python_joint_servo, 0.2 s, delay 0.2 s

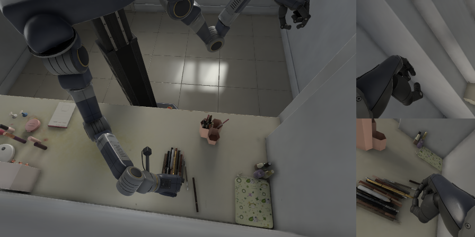R joints 36 25 -36 82 45 -80 -41, 504 -161 55, -10 10 -99, 70 71 0, 0, tips 17 38 106, 19 53 107, 7 44 68, -10 42 60, -22 40 54. L joints 76 41 -7 106 66 -91 -30, 407 505 368, 57 0 -82, -82 0 -57, 10, tips 17 -29 107, 18 -65 108, 7 -44 74, -10 -40 66, -22 -39 59. Torso joints 594. Camera 631 -180 841, -39 24 -89, 61 79 -5
right.servo_j([0.620, 0.435, -0.634, 1.436, 0.786, -1.389, -0.708])
right.gripper.move(0.000)
right.move_thumb(0.017, 0.038, 0.106)
right.move_index(0.019, 0.053, 0.107)
right.move_middle(0.007, 0.044, 0.068)
right.move_ring(-0.010, 0.042, 0.060)
right.move_little(-0.022, 0.040, 0.054)
left.servo_j([1.320, 0.713, -0.127, 1.844, 1.160, -1.588, -0.522])
left.gripper.move(0.010)
left.move_thumb(0.017, -0.029, 0.107)
left.move_index(0.018, -0.065, 0.108)
left.move_middle(0.007, -0.044, 0.074)
left.move_ring(-0.010, -0.040, 0.066)
left.move_little(-0.022, -0.039, 0.059)
torso.move(0.594)

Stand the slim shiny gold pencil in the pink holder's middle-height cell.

right.servo_j([0.619, 0.433, -0.638, 1.455, 0.775, -1.394, -0.702])
right.move_thumb(0.017, 0.040, 0.106)
right.move_index(0.020, 0.051, 0.106)
right.move_middle(0.007, 0.044, 0.067)
left.move_thumb(0.017, -0.029, 0.108)
left.move_little(-0.021, -0.039, 0.059)
